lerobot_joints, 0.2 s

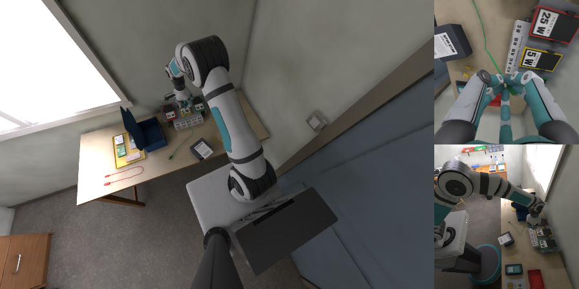R joints -5 43 86 -4 49 56, 678 47 1115, 4 -5 -100, 67 -74 6, 16, tips 0 -14 145, 11 -4 143, 13 12 145, -12 12 145, -12 -4 143. Torso joints 897. Base. Camera 1 159 1824, 41 -21 -89, -44 -90 0
{"j1.pos": -5.4, "j2.pos": 43.4, "j3.pos": 85.9, "j4.pos": -3.7, "j5.pos": 48.7, "j6.pos": 55.7, "grip.pos": 10, "thumb_x.pos": 0.0, "thumb_y.pos": -13.9, "thumb_z.pos": 144.8, "index_x.pos": 11.5, "index_y.pos": -4.0, "index_z.pos": 143.4, "middle_x.pos": 12.7, "middle_y.pos": 11.7, "middle_z.pos": 144.7, "ring_x.pos": -12.3, "ring_y.pos": 11.6, "ring_z.pos": 145.2, "little_x.pos": -11.8, "little_y.pos": -4.0, "little_z.pos": 143.3, "t1.pos": 897.3, "forward.pos": 0.0, "left.pos": 0.0, "turn_left.pos": 0.0}

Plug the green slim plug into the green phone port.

{"j1.pos": -2.7, "j2.pos": 49.6, "j3.pos": 80.7, "j4.pos": -0.3, "j5.pos": 49.0, "j6.pos": 51.3, "grip.pos": 1, "thumb_x.pos": 0.0, "thumb_y.pos": -14.3, "thumb_z.pos": 143.8, "index_x.pos": 11.2, "index_y.pos": -4.1, "index_z.pos": 143.3, "middle_x.pos": 7.9, "middle_y.pos": 11.0, "middle_z.pos": 142.8, "ring_x.pos": -7.5, "ring_y.pos": 10.5, "ring_z.pos": 142.9, "little_x.pos": -12.4, "little_y.pos": -4.1, "little_z.pos": 143.3, "t1.pos": 897.3, "forward.pos": 0.0, "left.pos": 0.0, "turn_left.pos": 0.0}
